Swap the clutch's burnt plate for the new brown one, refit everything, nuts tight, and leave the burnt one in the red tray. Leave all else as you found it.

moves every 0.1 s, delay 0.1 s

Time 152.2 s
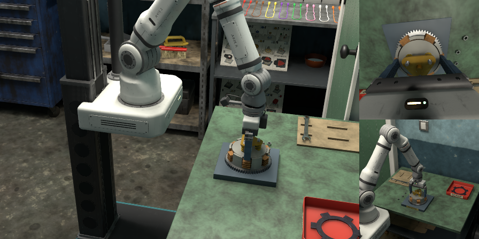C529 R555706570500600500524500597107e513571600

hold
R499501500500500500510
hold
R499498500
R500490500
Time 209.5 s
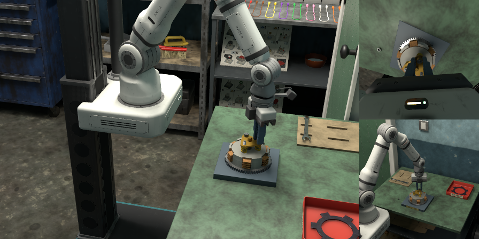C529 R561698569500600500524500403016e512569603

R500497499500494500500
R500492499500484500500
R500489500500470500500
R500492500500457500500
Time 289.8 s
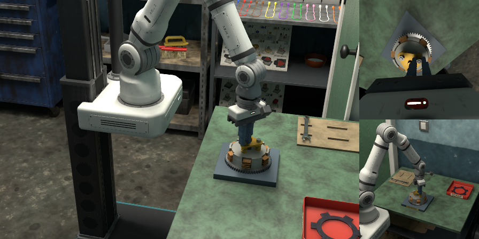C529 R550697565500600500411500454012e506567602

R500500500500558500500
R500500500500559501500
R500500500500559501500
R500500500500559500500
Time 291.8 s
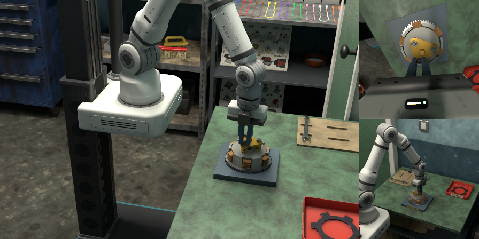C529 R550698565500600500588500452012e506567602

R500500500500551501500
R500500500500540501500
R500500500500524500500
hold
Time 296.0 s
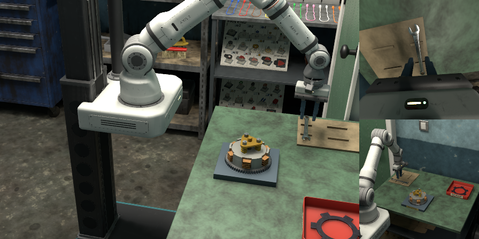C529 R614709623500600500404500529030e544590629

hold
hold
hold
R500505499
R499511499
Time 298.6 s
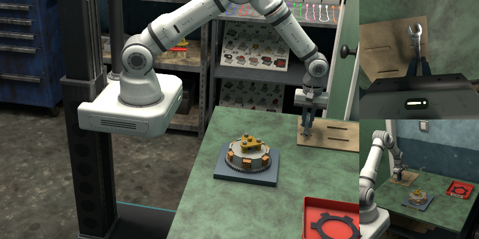C529 R614714623500600500404500528012e547593628

R492446491500517500500
R484452481500519500500
R473468468500519500500
R465484459500517501500
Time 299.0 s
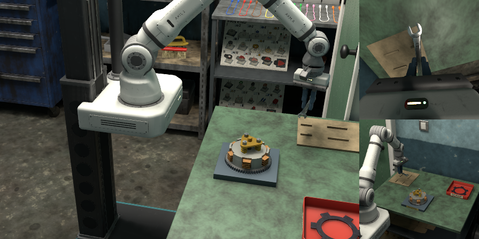C529 R609693618501600500413501550012e536582627

R461496455500516501500
R461499454500516500500
R461500455499515500500
R462500455499515501500
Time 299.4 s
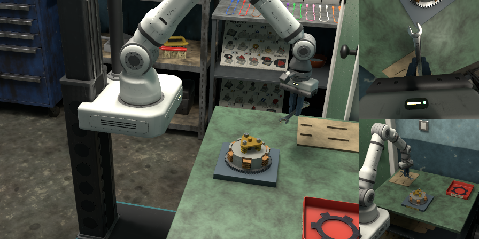C529 R594691600501600501427500569012e526574619

R466505460500513501500
R472511468500511500500
R484516481500506500500
R494516493
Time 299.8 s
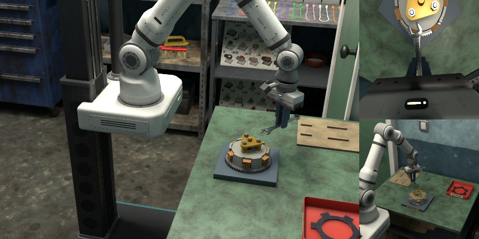C529 R581694585500600501440500580012e520571612

R499511500
R500504501499500500500
hold
hold
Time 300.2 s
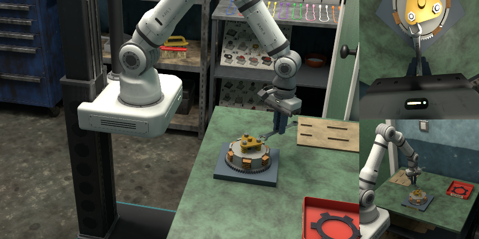C529 R580698584500600500441500581012e522573610

R497500498
R494500497
R495499496
R499499496500502500500
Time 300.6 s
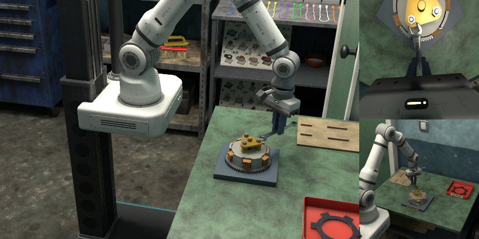C529 R579698583500600500441500581012e521573610

R504500491500511500500
R508500486500520500500
R509500483500523500500
R506500484500521500500
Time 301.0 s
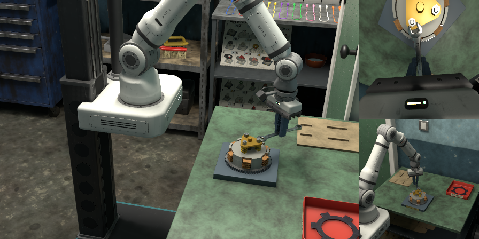C529 R581698579500600500457500590012e522574608

R502500488500515500500
R498500492499508500500
R496499495499503500500
R494499496
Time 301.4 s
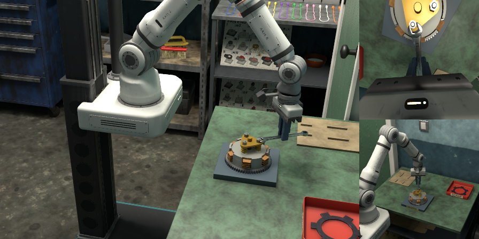C529 R581699575500600500475500597012e523576605

hold
hold
hold
R500499496500506500500
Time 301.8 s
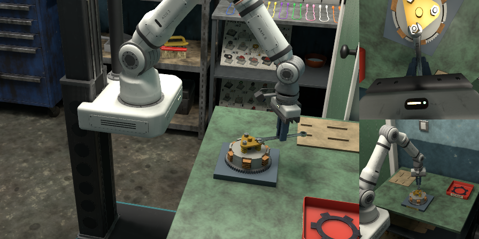C529 R580698574500600500475500597012e522575605

R501499491500513500500
R502500486500522500500
R501500482500528500500
R499500479500531500500
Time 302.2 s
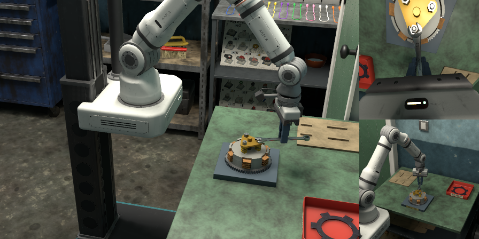C529 R581698570499600500497500600012e522576603

R497500479500532500500
R494500479499531500500
R492500480499531500500
R490500481499531500500
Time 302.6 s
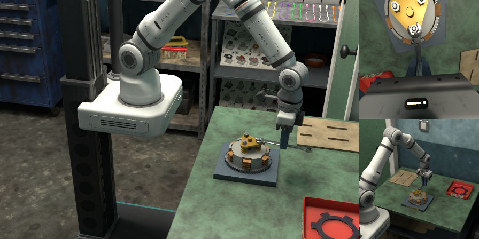C529 R579698561500600500541500591012e522578599

R488500482500532500500
R486500484500532500500
R484500485499531500500
R482500488499531500500
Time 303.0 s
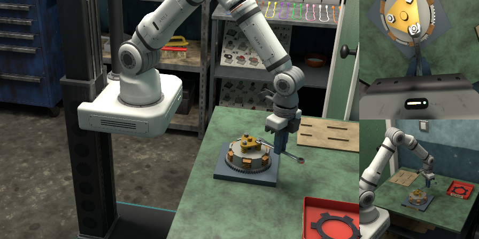C529 R574698554500600501577499564012e520578595

R481500489499531500500
R481500492500529501500
R482500494500527501500
R485500497500522501500
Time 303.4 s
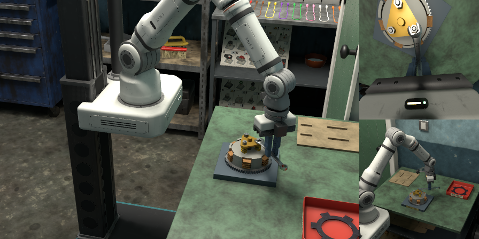C529 R567698550500600500597500526012e516576593

R488500498500518500500
R490500499500514500500
R491500500500512500500
R494500500500507500500
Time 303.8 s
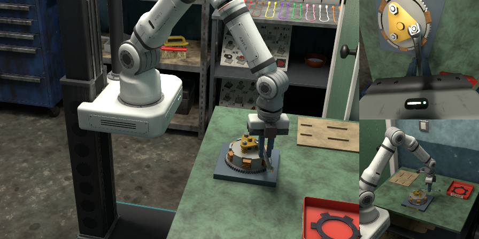C529 R562698549500600500600500502012e514575593

hold
hold
R495500500500505501500
R493500500500508501500
hold
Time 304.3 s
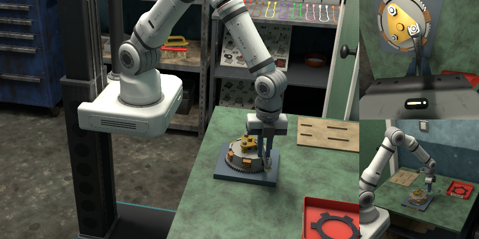C529 R562698549501600500600499497013e513574593

R493500500
hold
hold
R498500500500496501500
R501500500500491501500
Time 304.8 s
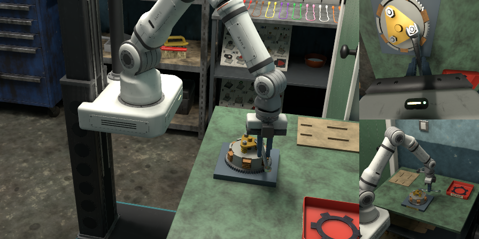C529 R562698549501600500600499494013e512574593

R503500498500492501500
R504500495
R504500491
R503499489
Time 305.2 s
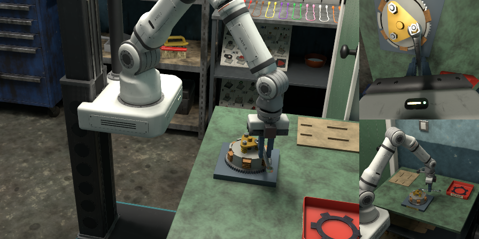C529 R563698548500600500600500503012e514575592

R503494491
R502489493
R501490496
hold
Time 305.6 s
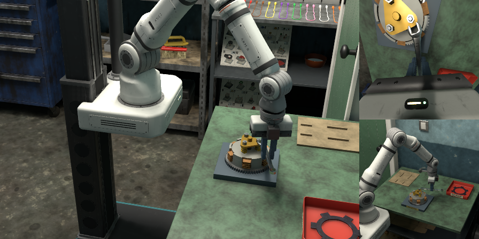C529 R564696545500600500600500503012e514576591

hold
hold
R501495501500489500500
R502490503500476500500
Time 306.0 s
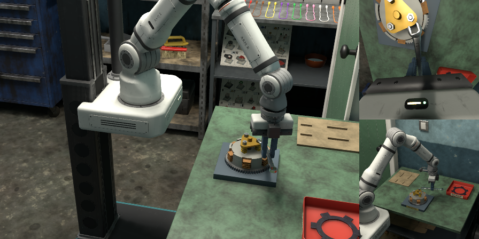C529 R564695544500600500600500503012e513576591

R507489509500461500500
R511493515501451500500
R515501518501450500500
R515509517500456500500
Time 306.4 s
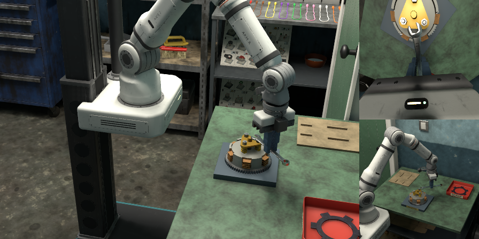C529 R567692547500600500587500550012e513574594

R509516511500473500500
R503517505500489500500
R500511500
R500504500
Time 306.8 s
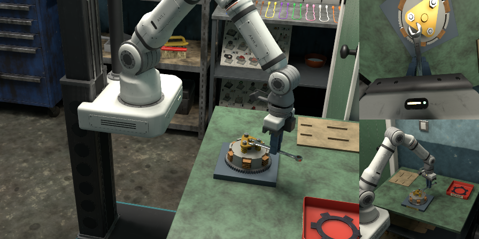C529 R571697552500600500559500581012e517577594

hold
hold
hold
hold
R496499502
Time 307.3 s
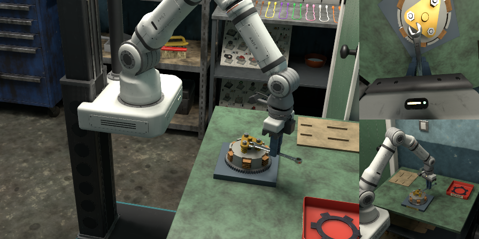C529 R571698552500600500559500581012e518577594

R493499504
R494499503
R495500499500501500500
R493500493500510500500
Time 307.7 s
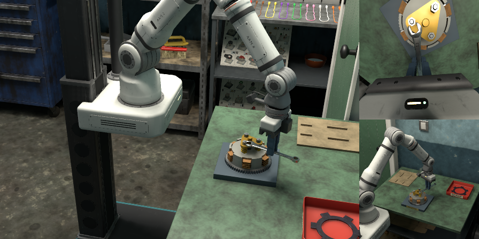C529 R569698553500600500559500581012e517576595

R489500488500520500500
R486499486500524500500
R486499489500522501500
R489499494499515501500
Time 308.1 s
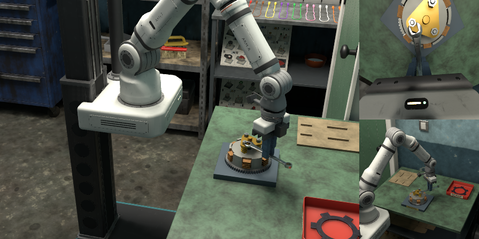C529 R565698549501600501579499562012e515576593

R493499499500507501500
R494500503500503500500
R494500504500501500500
R496499503
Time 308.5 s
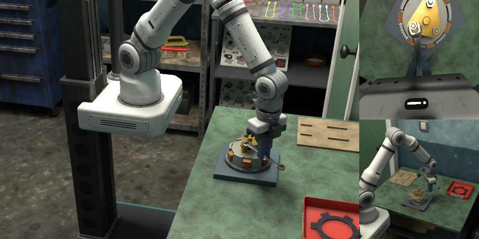C529 R562699549500600500585500553012e513575592

R498499502
hold
hold
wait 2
R497500498500506500500
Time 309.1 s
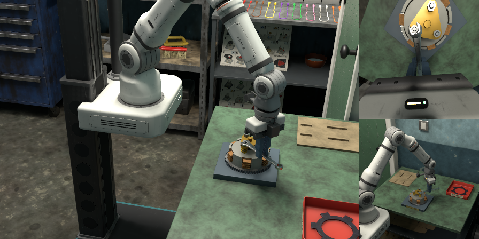C529 R561698549500600500585500553012e513574593

R492500495500513500500
R487499493500522500500
R482499493500528500500
R480499494499530500500
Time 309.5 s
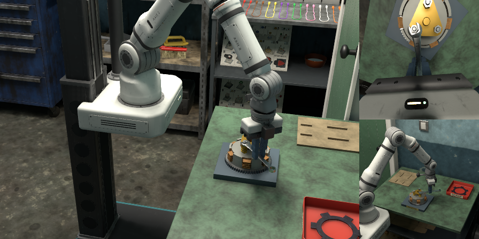C529 R557698547500600501594500533012e511574592

R479499496500531501500
R478499499500531501500
R478499501500532501500
R478499503500531501500
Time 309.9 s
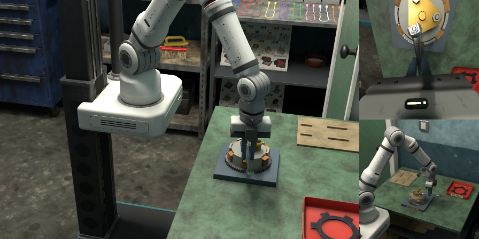C529 R549698546501600500599499489012e507572592

R479499505500531501500
R480499507500529501500
R483499508500527501500
R485499508501523501500
